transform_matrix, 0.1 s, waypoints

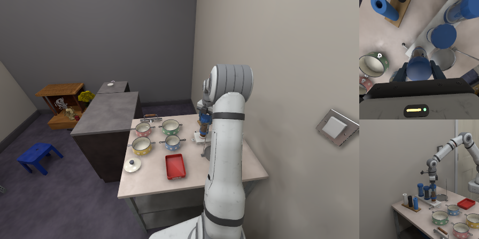R 597 -226 946, 0 0 -100, -80 -60 0, 57. Base. Camera 5 124 1491, 74 -23 -63, -30 -95 0
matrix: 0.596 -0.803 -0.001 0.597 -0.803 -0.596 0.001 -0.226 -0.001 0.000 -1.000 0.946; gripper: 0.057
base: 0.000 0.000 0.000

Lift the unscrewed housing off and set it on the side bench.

matrix: 0.582 -0.813 0.000 0.606 -0.813 -0.582 0.002 -0.229 -0.001 -0.001 -1.000 1.036; gripper: 0.049
base: -0.001 0.000 0.000
